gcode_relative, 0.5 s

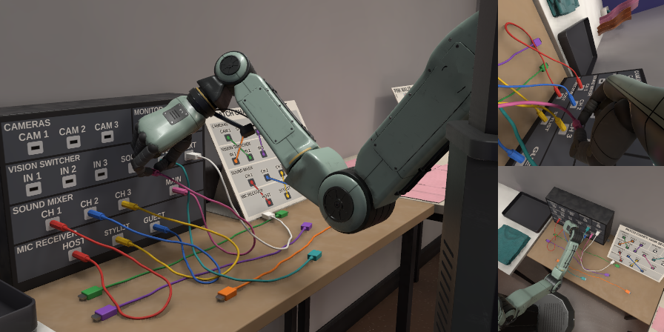R 367 597 963, 34 51 -79, -83 55 0, 2, tips 21 38 130, 25 64 132, 8 54 76, -14 52 68. Base. Camera -597 243 1205, 96 15 -22, 16 -99 0

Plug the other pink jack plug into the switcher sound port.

G91 G1 X2.7 Y-0.4 Z0.2 A-0.9 B0.6 C1.3 S0.0
